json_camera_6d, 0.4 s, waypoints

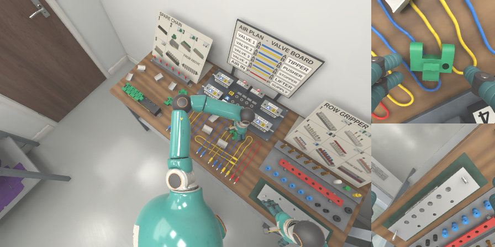R 347 388 706, 6 36 93, -18 -91 36, 126, tips 0 -75 146, 12 74 147, -12 74 147. L 291 51 1035, 5 37 93, -23 -90 37, 69, tips 0 44 146, 12 -42 147, -12 -42 147. Base. Camera 1905, -6 -36 -93
{"right": {"position": [0.347, 0.388, 0.706], "rotation": [-0.982, 0.190, -0.013, -0.182, -0.914, 0.363], "gripper": 0.126, "thumb": [0.000, -0.075, 0.146], "index": [0.012, 0.074, 0.147], "middle": [-0.012, 0.074, 0.147]}, "left": {"position": [0.291, 0.051, 1.035], "rotation": [-0.971, 0.236, -0.038, -0.234, -0.900, 0.367], "gripper": 0.069, "thumb": [0.000, 0.044, 0.146], "index": [0.012, -0.042, 0.147], "middle": [-0.012, -0.042, 0.147]}, "base": [0.000, 0.000, 0.000]}

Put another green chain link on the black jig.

{"right": {"position": [0.347, 0.388, 0.706], "rotation": [-0.982, 0.190, -0.013, -0.182, -0.914, 0.363], "gripper": 0.126, "thumb": [0.000, -0.075, 0.146], "index": [0.012, 0.074, 0.147], "middle": [-0.012, 0.074, 0.147]}, "left": {"position": [0.290, 0.062, 1.059], "rotation": [-0.973, 0.228, -0.036, -0.224, -0.899, 0.375], "gripper": 0.070, "thumb": [0.000, 0.044, 0.146], "index": [0.012, -0.043, 0.147], "middle": [-0.012, -0.043, 0.147]}, "base": [0.000, 0.000, 0.000]}
